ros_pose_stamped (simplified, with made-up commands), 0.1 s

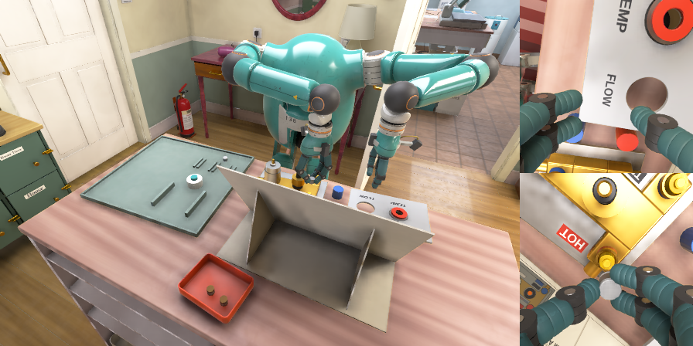R 521 72 968, 0 -1 -100, -60 80 0, 6, tips 0 -12 145, 12 11 146, -12 11 146. L 487 245 979, 0 0 -100, 100 0 0, 36, tips 0 27 145, 12 -26 146, -12 -26 147. Base. Camera 1174 78 1460, -78 -19 -60, -24 97 1
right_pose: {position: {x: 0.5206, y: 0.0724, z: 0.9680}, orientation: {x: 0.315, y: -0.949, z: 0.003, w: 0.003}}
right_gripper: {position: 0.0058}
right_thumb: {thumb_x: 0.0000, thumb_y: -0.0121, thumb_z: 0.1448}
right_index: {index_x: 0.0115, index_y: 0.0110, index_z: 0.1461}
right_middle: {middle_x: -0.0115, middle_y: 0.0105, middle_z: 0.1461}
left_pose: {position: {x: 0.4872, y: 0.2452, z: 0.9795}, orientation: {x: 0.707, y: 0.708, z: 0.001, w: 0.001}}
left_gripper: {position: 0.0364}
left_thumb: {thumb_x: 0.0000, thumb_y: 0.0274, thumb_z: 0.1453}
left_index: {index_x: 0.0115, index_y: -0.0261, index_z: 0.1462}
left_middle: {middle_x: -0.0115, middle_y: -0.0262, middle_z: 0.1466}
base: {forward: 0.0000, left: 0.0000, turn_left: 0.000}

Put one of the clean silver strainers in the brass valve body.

right_pose: {position: {x: 0.5204, y: 0.0727, z: 0.9651}, orientation: {x: 0.315, y: -0.949, z: 0.001, w: 0.002}}
right_gripper: {position: 0.0000}
right_thumb: {thumb_x: 0.0000, thumb_y: -0.0020, thumb_z: 0.1398}
right_index: {index_x: 0.0115, index_y: 0.0025, index_z: 0.1429}
right_middle: {middle_x: -0.0115, middle_y: 0.0026, middle_z: 0.1431}
left_pose: {position: {x: 0.4874, y: 0.2448, z: 0.9794}, orientation: {x: 0.707, y: 0.708, z: 0.001, w: 0.001}}
left_gripper: {position: 0.0366}
left_thumb: {thumb_x: 0.0000, thumb_y: 0.0269, thumb_z: 0.1453}
left_index: {index_x: 0.0115, index_y: -0.0258, index_z: 0.1461}
left_middle: {middle_x: -0.0115, middle_y: -0.0257, middle_z: 0.1466}
base: {forward: 0.0001, left: 0.0000, turn_left: 0.000}
